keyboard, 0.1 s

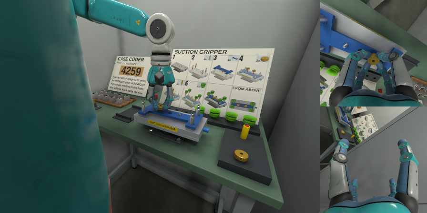R 425 -44 -132, -13 17 98, 97 -20 16, 126, tips 0 -73 123, 72 0 123, 0 72 123, -72 0 123. L 1 165 388, -1 100 -1, -74 -1 -68, 21, tips 0 16 123, 17 0 123, 0 -18 122, -17 0 122. Base. Head 59 23. Camera 256, 0 40 92, 100 0 0

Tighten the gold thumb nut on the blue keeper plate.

L> e12 x15 thumb 0 7 3 index 10 0 5 middle 0 -8 4 ring -9 0 5
